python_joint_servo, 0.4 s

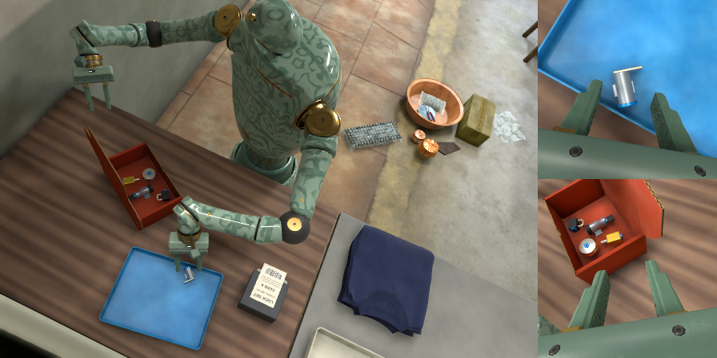R joints 59 43 -23 92 124 -104 -7, 579 -230 202, 25 71 -66, 94 -34 -1, 39. L joints 85 43 -87 93 87 -113 145, 586 322 49, 26 41 -87, 84 -54 -1, 52. Torso joints 261. Base. Camera 746 609 1226, -41 -30 -86, -80 58 18
right.servo_j([1.032, 0.755, -0.403, 1.608, 2.161, -1.811, -0.122])
right.gripper.move(0.039)
left.servo_j([1.485, 0.757, -1.515, 1.616, 1.525, -1.968, 2.527])
left.gripper.move(0.052)
torso.move(0.261)
base.move(0.000, 0.000, 0.000)

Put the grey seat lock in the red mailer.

left.servo_j([1.440, 0.752, -1.506, 1.561, 1.468, -1.886, 2.454])
